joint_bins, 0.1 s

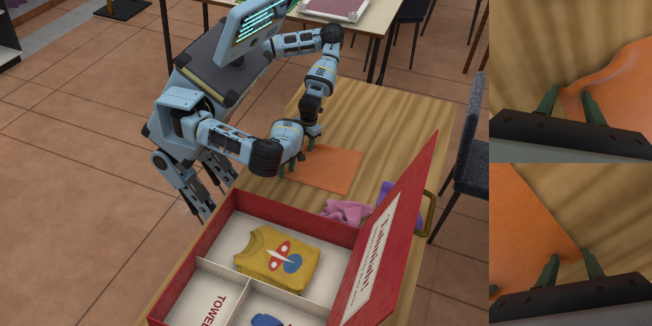R joints 124 18 -110 119 -95 74 124, 366 -45 818, 0 -4 -100, -39 -92 4, 44. L joints 134 33 -123 127 -95 63 156, 378 141 818, 0 1 -100, 90 -44 -1, 46. Torso joints 381. Base. Camera 793 -1297 2056, -32 67 -67, 90 44 0

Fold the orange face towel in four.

131 129 131 130 132 130 127 102 131 130 130 130 132 130 126 106 128 128 128 128
